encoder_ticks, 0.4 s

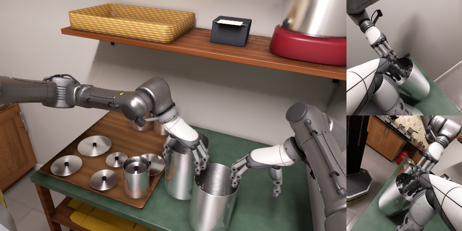R joints 61 42 -49 80 105 -86 -71, 656 -151 215, 0 0 -100, -43 90 0, 93, tips 10 -3 134, 25 106 136, 7 105 136, -12 106 132. L joints 48 43 -53 121 58 -67 13, 562 45 216, 0 0 -100, -43 90 1, 93, tips 10 4 134, 25 -106 135, 6 -106 135, -11 -106 131. Torso joints 891. Base. Camera 153 -344 733, 58 62 -52, 75 -66 5
2743,2520,1489,2963,3246,1068,1245,93,10,-3,134,25,106,136,7,105,136,-12,106,132,2591,2539,1442,3430,2708,1287,2202,93,10,4,134,25,-106,135,6,-106,135,-11,-106,131,891,0,0,2048

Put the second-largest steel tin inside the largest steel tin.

2741,2520,1489,2966,3246,1069,1249,93,10,-3,134,25,105,136,7,106,136,-12,106,132,2591,2533,1440,3426,2703,1287,2204,93,10,4,134,25,-106,135,6,-106,135,-11,-106,131,891,0,0,2048
